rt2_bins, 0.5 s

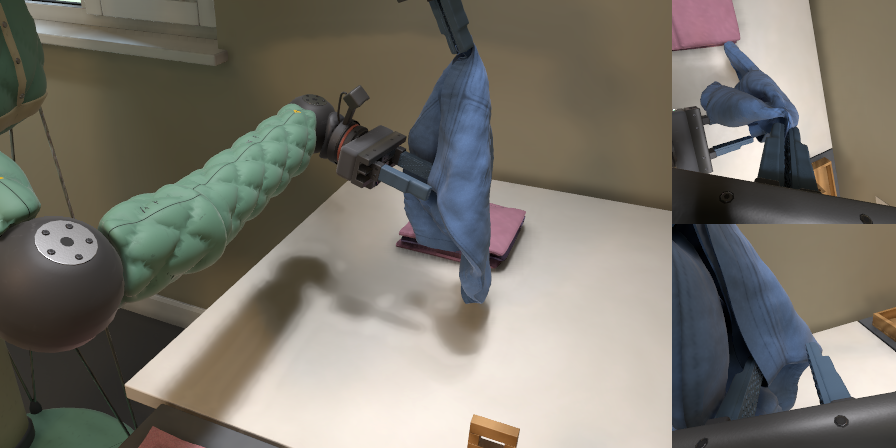R 813 61 246, 93 -29 -23, -30 -95 0, 44. L 834 89 434, 42 4 -91, 75 -57 33, 3. Base. Camera 903 -763 622, -23 85 -47, 96 26 0

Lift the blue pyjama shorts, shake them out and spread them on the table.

0 129 127 128 128 128 128 154 128 128 128 128 128 128 255 128 128 128
